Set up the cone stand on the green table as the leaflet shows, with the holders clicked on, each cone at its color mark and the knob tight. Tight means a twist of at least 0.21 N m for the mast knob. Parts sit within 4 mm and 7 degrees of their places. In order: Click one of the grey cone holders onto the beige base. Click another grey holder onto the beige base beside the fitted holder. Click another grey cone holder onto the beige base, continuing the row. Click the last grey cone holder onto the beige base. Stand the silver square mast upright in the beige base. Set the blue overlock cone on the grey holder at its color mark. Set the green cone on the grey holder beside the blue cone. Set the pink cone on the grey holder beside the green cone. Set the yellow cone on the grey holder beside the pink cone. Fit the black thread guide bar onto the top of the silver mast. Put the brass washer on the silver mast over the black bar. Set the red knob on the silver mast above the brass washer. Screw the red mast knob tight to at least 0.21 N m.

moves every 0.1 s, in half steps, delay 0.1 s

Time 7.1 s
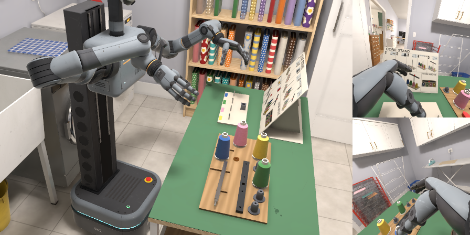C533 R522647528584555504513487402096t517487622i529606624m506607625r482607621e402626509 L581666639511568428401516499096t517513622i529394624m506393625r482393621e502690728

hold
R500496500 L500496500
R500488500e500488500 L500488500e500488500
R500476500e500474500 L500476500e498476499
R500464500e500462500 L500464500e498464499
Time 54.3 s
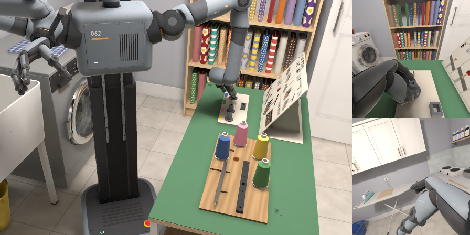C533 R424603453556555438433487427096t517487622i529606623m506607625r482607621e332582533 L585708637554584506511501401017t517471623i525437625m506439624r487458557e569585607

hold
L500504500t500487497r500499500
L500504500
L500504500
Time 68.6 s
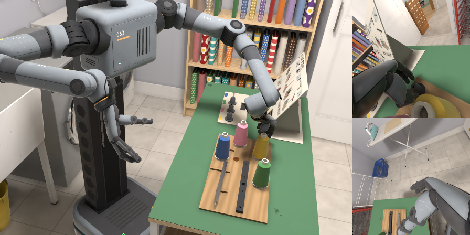C533 R485652458589544506473565429096t517487622i529606623m506607625r482607621e364607490 L607713551500600501431500428036t517479623i526427625m506427625r487460566e568620606

L500516500t500489500i499512500m500512500
Lt500499500i500502500m500501500
Lt501496499i500503499m500501499r500500499
Lt501489496i500505497m500503497r500500497
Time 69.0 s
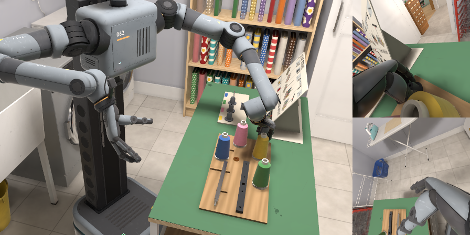C533 R485652458589544506473565429096t517487622i529606623m506607625r482607621e364607490 L607716551500600500431500428020t517472624i525435625m506436625r487460566e567622605

Lt501486495i499507497m500505497
L500500500t501488496m500504498r500500497
L500496500t502487497i499509498m500506499r500500497
L499478502t502488497
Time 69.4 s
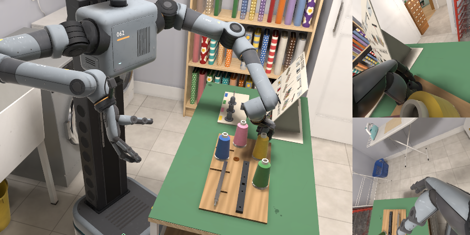C533 R485652458589544506473565429096t517487622i529606623m506607625r482607621e364607490 L607716551500600500431500428016t517469622i525435624m506437623r487459563e567622605

L499454504r500500497
L498434522
L495426542t501492498i499506498m500503498r500499497
L489442568t501491497i499507498
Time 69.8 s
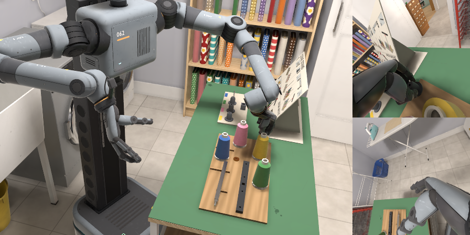C533 R485652458589544506473565429096t517487622i529606623m506607625r482607621e364607490 L607705554501600500431500428016t517469623i525436625m506438624r487459559e569617609

L485466590t501489497m500504498r500499498
L484488600t502487497i499508498r500499499
L485500603r500499499
L485504603t502486496i499509497m500505498
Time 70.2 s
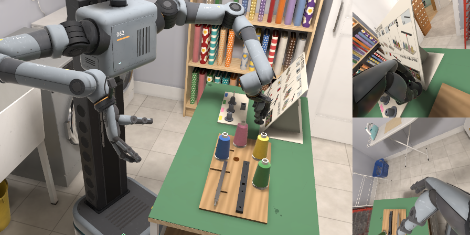C533 R485652458589544506473565429096t517487622i529606623m506607625r482607621e364607490 L604699573501600500431500428016t517469623i525436625m506438624r487458557e569608627

L485504603
L483504602
L483504602500498503500
L483504602
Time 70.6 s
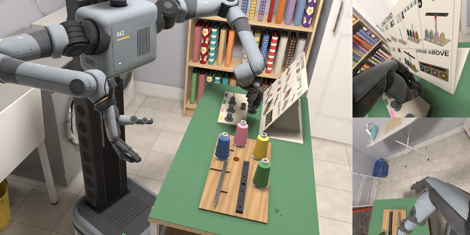C533 R485652458589544506473565429096t517487622i529606623m506607625r482607621e364607490 L600699595500600500431500428016t517469623i525436624m506438624r486457557e563602645

L485504603
L485504603502500501500
L483504602
L483504602
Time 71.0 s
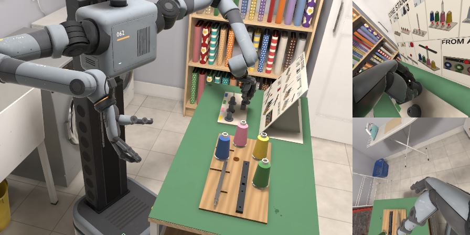C533 R485652458589544506473565429096t517487622i529606623m506607625r482607621e364607490 L597700618499600501431500428016t517469623i525436624m506438624r486457557e554595658

L484502600
L484502600
L483504602
L485504596
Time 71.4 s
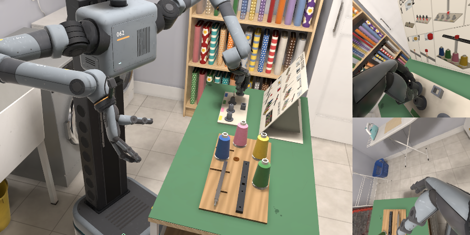C533 R485652458589544506473565429096t517487622i529606623m506607625r482607621e364607490 L593701640499600501431500428016t517469623i525436624m506438624r486457557e544587667

L487506587499498502500
L491512559
L495518529
L500514510
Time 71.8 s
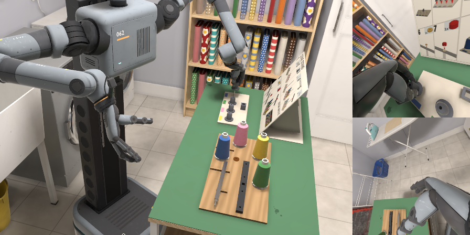C533 R484652458589544506473565429096t517487622i529606623m506607625r482607621e364607490 L591703656499600500431499427016t517469623i525436624m506438624r486457557e537582671

L500508503
hold
hold
hold
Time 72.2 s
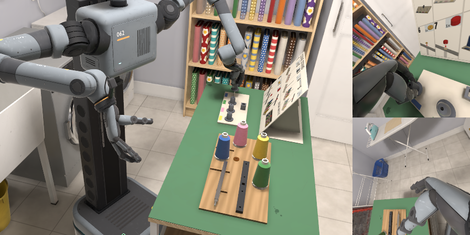C533 R485652458589544506473565429096t517487622i529606623m506607625r482607621e364607490 L591705656499600500431499427016t517469623i525436624m506438624r486457557e538583670

L500502500501500498500
L499506502
L498510503503500500500
L498510503503500500500
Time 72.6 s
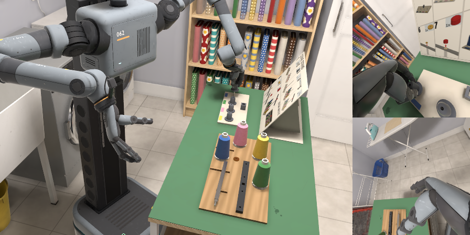C533 R485652458589544506473565429096t517487622i529606623m506607625r482607621e364607490 L591706657499600501431500427016t517469623i525436624m506438624r486457557e539583670

L499510502501500498500
L500510500
L500512500
L500512500
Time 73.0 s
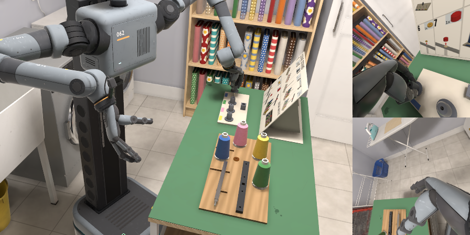C533 R485652458589544506473565429096t517487622i529606623m506607625r482607621e364607490 L590708657500600502431501427016t517469623i525436624m506438623r486457557e540585669

L500508500
L498504499
hold
hold
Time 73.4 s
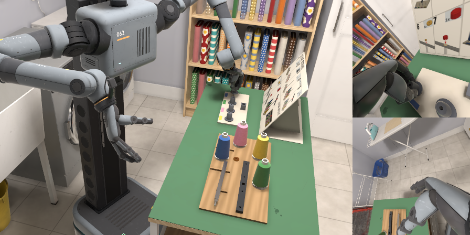C533 R485652458589544506473565429096t517487622i529606623m506607625r482607621e364607490 L590710657500600502431501427016t517469623i525436624m506438623r486457557e541586669

L500512500t501484495i499511497m500506498
L500524500t502478492i499514496m500509497
L497532500t502477492
L498534499t503477492i499515496m500510496
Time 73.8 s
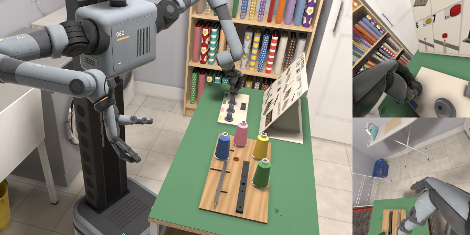C533 R484652458589544506473565429096t517487622i529606623m506607625r482607621e364607490 L591712657500600502431502427015t516468623i525436625m506438624r486457557e543587668

L497536500
L497536500i499515495
L498524499i499514495m500510496
hold
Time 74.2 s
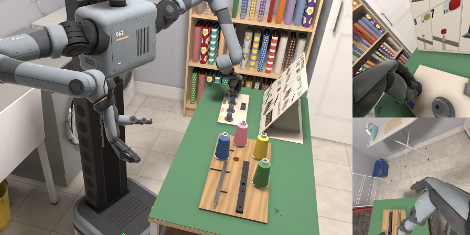C533 R484652458590544506473565429096t517487622i529606623m506607625r482607621e364607490 L590716657501600503431503427015t516468623i525436625m506438623r486457557e545591667

L498524499
hold
L498522499t503482494i499510497m500508497
L498514499t501494498i500503499m500503499
L498506499t500501500i500499500m500499500
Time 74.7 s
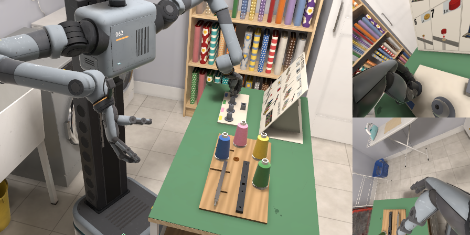C533 R484652458590544506473565429096t517487622i529606623m506607625r482607621e364607490 L591716657501600503431503427015t516468623i525436624m506438623r486457557e546591667

L498506499t500501500i500499500m500499500
Lt500502500i500499500m500498500
Lt500502500i500498500m500498500
Lt500506500i500495500m500494500r500501502
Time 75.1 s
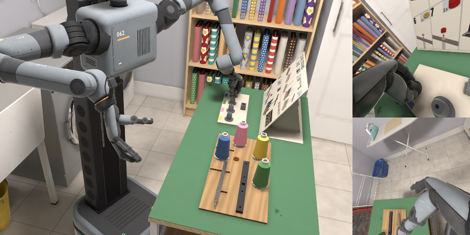C533 R485652458589544506473565429096t517487622i529606623m506607625r482607621e364607490 L590717657500600502431501427019t516471623i525434625m506436623r486457557e545591667

Lt501507501i501493500m500491501r500501505
Lr500501505
Li500498500m500497501r500501506
Lt500502500r500501505
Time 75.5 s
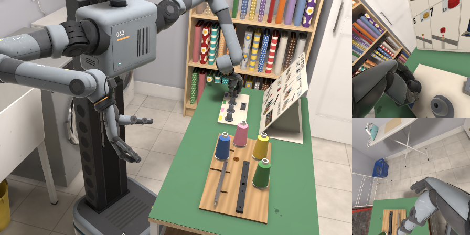C533 R485652458589544506473565429096t517487622i529606623m506607625r482607621e364607490 L590717657500600502431501427033t516477624i526427625m506428624r487459561e545591667

Lt500501500r500501504
L500500503
hold
hold
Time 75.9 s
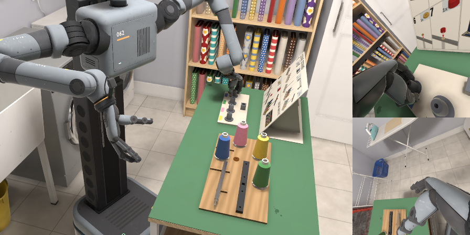C533 R485652458589544506473565429096t517487622i529606623m506607625r482607621e364607490 L590717657500600502431501427035t516479624i526427625m506428624r487460566e545591667

hold
L500482500
L500466500
L500464500
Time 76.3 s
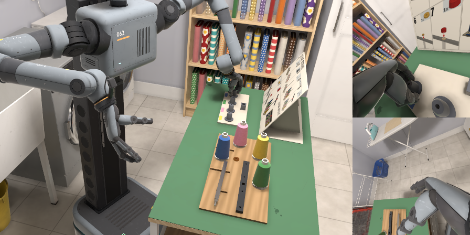C533 R485652458589544506473565429096t517487622i529606623m506607625r482607621e364607490 L590715657500600502431501427035t516479624i526427625m506428624r487460566e545590668

L498472499
L500484500
hold
hold
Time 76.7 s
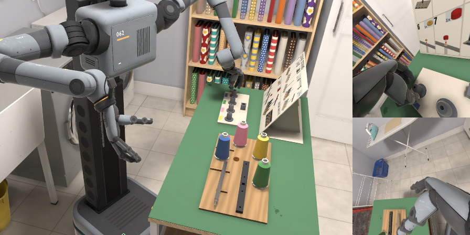C533 R484652458589544506473565429096t517487622i529606623m506607625r482607621e364607490 L590709657500600502431502427035t516479624i526427625m506428624r487460566e541586669

hold
hold
Lt500504501i500496502m500504498
Lt500514501i501485502m500516487
Lt500525500i502478501m500526470
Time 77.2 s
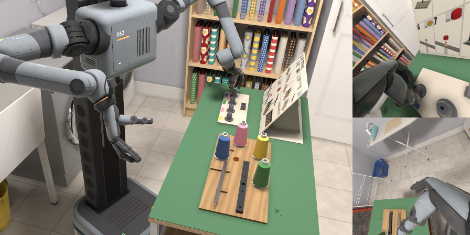C533 R485652458589544506473565429096t517487622i529606623m506607625r482607621e364607490 L590709657500600502431501427036t516480624i526426625m506429624r487460566e541586669

Lt501527498i503474497m500523462
Lt501521497m500512469
hold
Lm500501493
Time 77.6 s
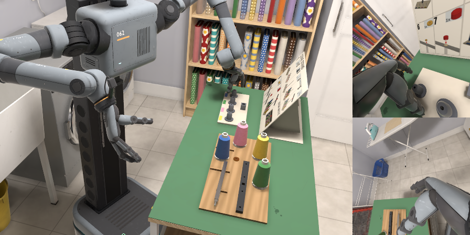C533 R485652458589544506473565429096t517487622i529606623m506607625r482607621e364607490 L590709657500600502431501427065t517509623i529398624m506457584r487460566e541586669

Li500499500m500499495
L500496497t499498501i499507502
L496478492500502500500t500492502i499514502
L491462480498504499500t500489502i499515501
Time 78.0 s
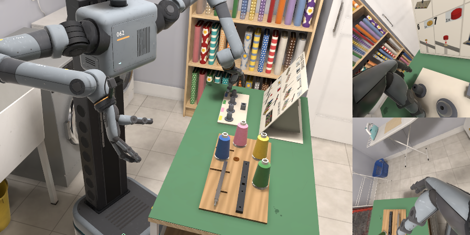C533 R485652458589544506473565429096t517487622i529606623m506607625r482607621e364607490 L590709657500600502431501427070t517512622i529396624m506456575r487460566e541585669

L477468449496506499500t500488501i499511500
L464484420496510499500t500488500i499509500
L459494404494514498500t500490500i499510500
L457498400493516499500t500490500i499510500
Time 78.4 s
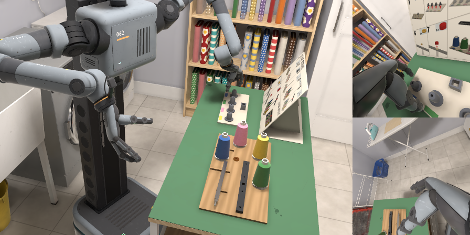C533 R484652458589544506473565429096t517487622i529606623m506607625r482607621e364607490 L585703647501600500428500431047t517498624i527414625m506456575r487460566e538582670

L456500401493514499500t500490500i499510500
L454500400491514498500t500491500i499512500
L454500400491514498500t500492500i500507500
L456500401493514499500t500492500i500506500e545536466
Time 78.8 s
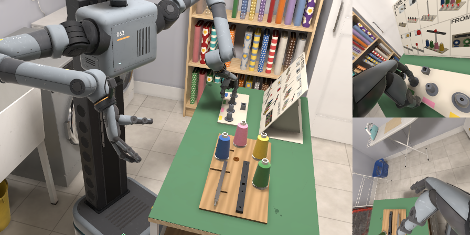C533 R485652458589544506473565429096t517487622i529606623m506607625r482607621e364607490 L576703624502600494421498439028t517486624i526427626m506456575r487460566e544587667

L456500401493514499500t500491500
L457500400491514498500t500498499i500506499
L455502403493514499500t500490497i499512496m500500498r500500498
L456500401494514498500t500499500i500501500m500501500r500500501
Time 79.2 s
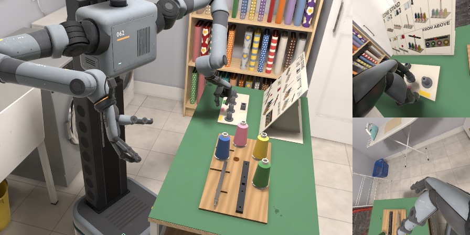C533 R485652458589544506473565429096t517487622i529606623m506607625r482607621e364607490 L566703602501599488415495448016t517477624i525434625m506456575r487460566e554595659

L456500401492514497500t499498501i500496501m500500501r500500501
L457500400491516498500m500500501
L457500400493516499500i500497500
L456500401493514499500
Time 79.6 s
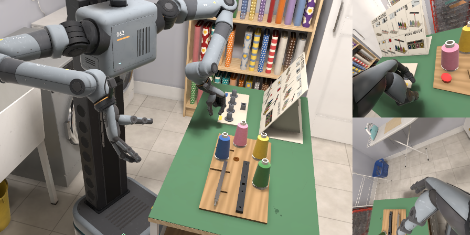C533 R485652458589544506473565429096t517487622i529606623m506607625r482607621e364607490 L556703580501599483409494458013t517474624i525435625m506456575r487460567e564607645

L456500401491514498500
L456500401491514498500
L457500400491514498500
L457500400491514498500
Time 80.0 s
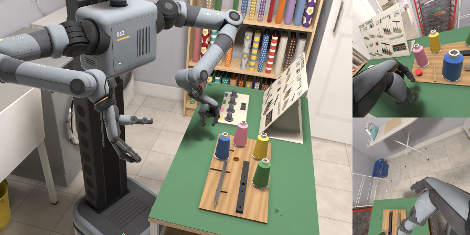C533 R485652458589544506473565429096t517487622i529606623m506607625r482607621e364607490 L547703558500597478405493469013t516474624i525433625m506456575r487460567e568618626

L461500398493514499500
L470500397493516499500
L481502395491516498500
L493504393490516500500
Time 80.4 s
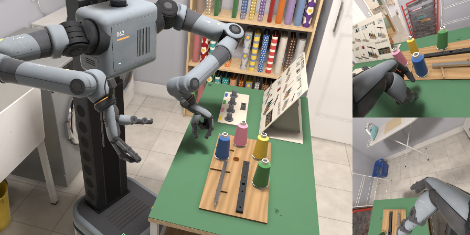C533 R485652458589544506473565429096t517487622i529606623m506607625r482607621e364607490 L539703536499596473402493479013t516474624i525433625m506456575r487460567e567626607

L509506392492516501500
L523506393492514501500
L535508398490514503500
L544508402490516503500
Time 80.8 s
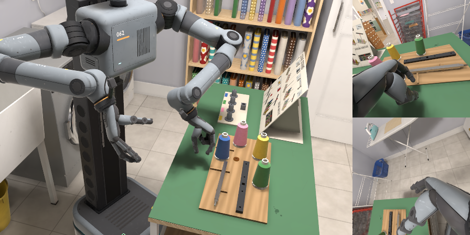C533 R485652458589544506473565429096t517487622i529606623m506607625r482607621e364607490 L539705512495595468401492491013t516474624i525433625m506456575r487460567e563628593

L548508408492514501500
L546508414492512501500
L535506433494510501500
L524504457496506499500
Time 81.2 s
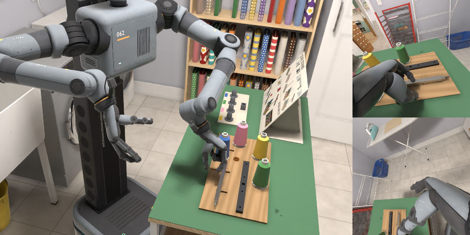C533 R485652458589544506473565429096t517487622i529606623m506607625r482607621e364607490 L548706491491593464400490502013t516474624i525433625m506456575r487460567e560628585

L513500480496504499500
L507500495
L503500500
hold
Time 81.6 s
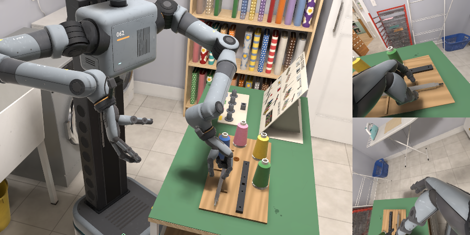C533 R485652458589544506473565429096t517487622i529606623m506607625r482607621e364607490 L551707485489592462401491505013t516474624i525433625m506456575r487460567e559629583

hold
hold
L500514484
L499530466
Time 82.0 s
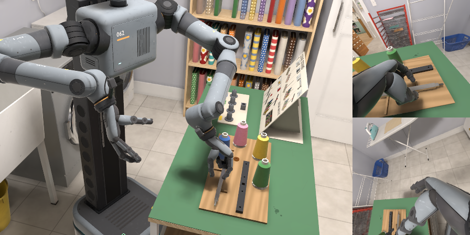C533 R485652458589544506473565429096t517487622i529606623m506607625r482607621e364607490 L552707485489592462401491505013t516474624i525433625m506456575r487460567e559629583

L498540455
L498542455t501495499i500502500
L497538465t501493499i500504500
L499530476t500494500
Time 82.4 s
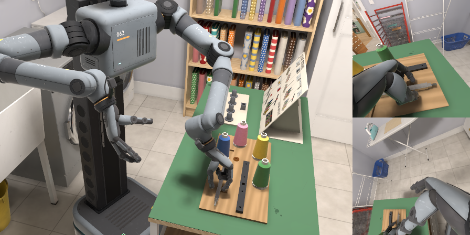C533 R485652458589544506473565429096t517487622i529606623m506607625r482607621e364607490 L551715476489592462401491505012t517473624i525434625m506456575r487460567e552633575

L500516490i500504500
L500504497t500497500i500504500
Lt500495500i500504500
Lt500495500i500505500
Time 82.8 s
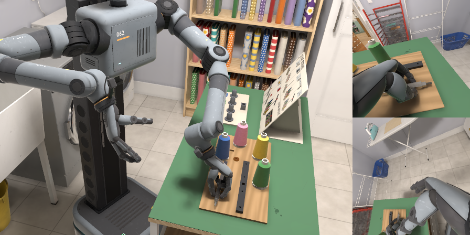C533 R485652458589544506473565429096t517487622i529606623m506607625r482607621e364607490 L551719473490592462401491505004t517467624i525439625m506456575r487460567e548635572

Lt500498499i500502499
Lt501494498i500506498m500500498r500500498
Lt501491497i499509497m500500497r500500497
Lm500500497r500500497
L500488503501500498500t501490497i499509497m500500497r500500497
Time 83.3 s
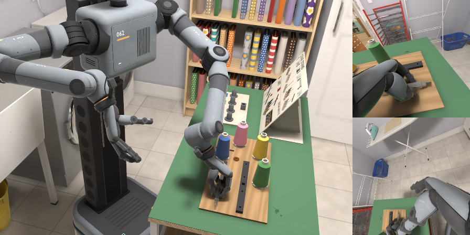C533 R485652458589544506473565429096t517487622i529606623m506607625r482607621e364607490 L551719473490592462401491505001t516466624i525440625m506456573r487460565e548635572

L502466507504500498500t502490497m500500497r500500497
L506444512507500498500m500500497r500500497
L508428519510500497500m500500497r500500497
L507420526510500497500
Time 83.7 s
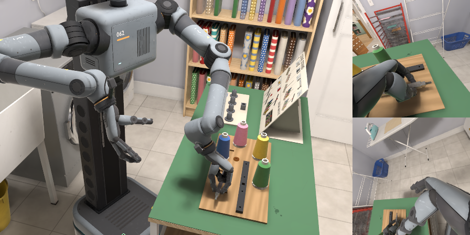C533 R485652458589544506473565429096t517487622i529606623m506607625r482607621e364607490 L552712475491593464400492505000t516465623i525441625m506456569r487460561e551632573

L510420533510500497500m500500497r500499497
L512426540510500497500e532462530
L514430547510500497500m500500497
L515436555510500497500m500499498r500499499
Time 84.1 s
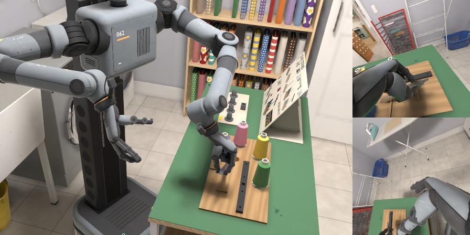C533 R485652458589544506473565429096t517487622i529606623m506607625r482607621e364607490 L554696481493595470400494504000t516465623i525441625m506456566r487459558e558622578

L516440561510500497500
L517450562508500499500
L517458562508500499500
L517466562
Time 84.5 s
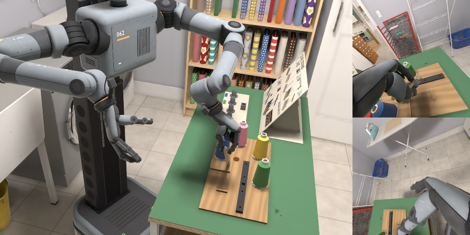C533 R485652458589544506473565429096t517487622i529606623m506607625r482607621e364607490 L557683494494597476400495504000t516465623i525441625m506455564r487458557e564614588

L517470559502500501500
L517472559495500503500
L515472558486500504500
L514474557481498505500
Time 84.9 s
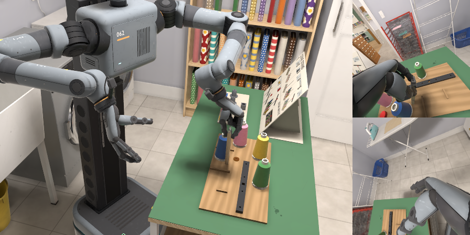C533 R485652458589544506473565429096t517487622i529606623m506607625r482607621e364607490 L561676507494597476400495504000t516465623i525441625m506455564r487458557e569609601

L513472554475498509500
L512476546475500509500
L510482533482500506500
L504490518490500503500
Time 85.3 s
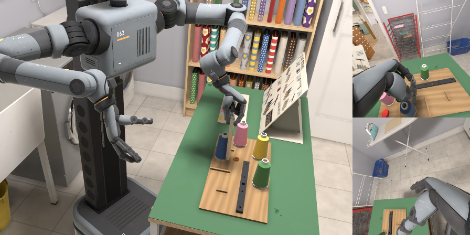C533 R485652458589544506473565429096t517487622i529606623m506607625r482607621e364607490 L563670518489591460401491505000t516465623i525441625m506455564r487458557e570605621

L501496506496500502500t504491498i499509497m500500499r500499499
hold
hold
hold
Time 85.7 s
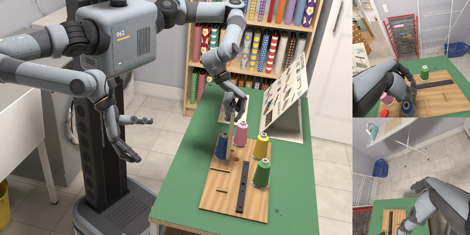C533 R485652458589544506473565429096t517487622i529606623m506607625r482607621e364607490 L564669520488589455401489505001t516465624i525441625m506455563r486457556e569604626

L500476503t504486495i499514494m500500501r500500501
L502448501t504482493i499518492
L500420500
L498406503501498498500t504481494
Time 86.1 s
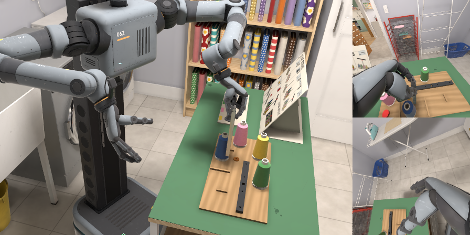C533 R485652458589544506473565429096t517487622i529606623m506607625r482607621e364607490 L564664520488589455401489505000t516465623i525441625m506455564r486457557e569602627

L501406518501492498500m500500499
L505420539500484500500
L509452563500474500500
L511482580500466500500
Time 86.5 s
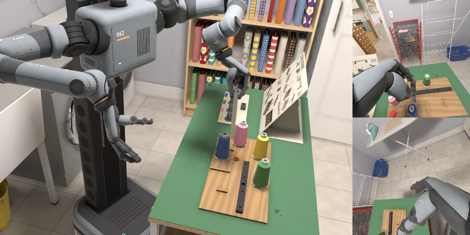C533 R485652458589544506473565429096t517487622i529606623m506607625r482607621e364607490 L564645524491589455401490499000t515464624i525441624m506455563r486457557e567594631

L512498588502464501500
L513502590502462501500
L512502588500462500500
L510502587500462500500
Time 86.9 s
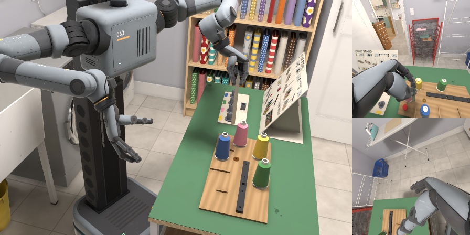C533 R485652458589544506473565429096t517487622i529606623m506607625r482607621e364607490 L567642542503589454404489473000t515464624i525441624m506455563r486457557e562589643

L512502588503462500500
L512502588503462500500t506482493i498518492r500500499
L513500587500462500500
L513500587500462500500
